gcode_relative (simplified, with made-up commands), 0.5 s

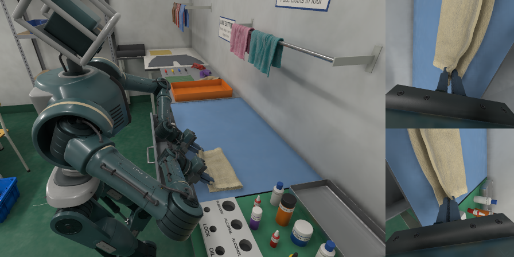R 438 -112 841, 76 0 -65, 65 0 76, 4. L 443 84 842, 76 1 -65, -65 -1 -76, 9. Base. Camera 239 -727 1472, 18 84 -52, 98 -21 0

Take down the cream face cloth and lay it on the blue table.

T1 G91 G1 X-2.4 Y-0.1 Z-4.8 A0.0 B-0.5 C0.1 S4.7
T2 G91 G1 X-2.5 Y-0.2 Z-4.6 A-0.2 B-0.3 C0.1 S7.1
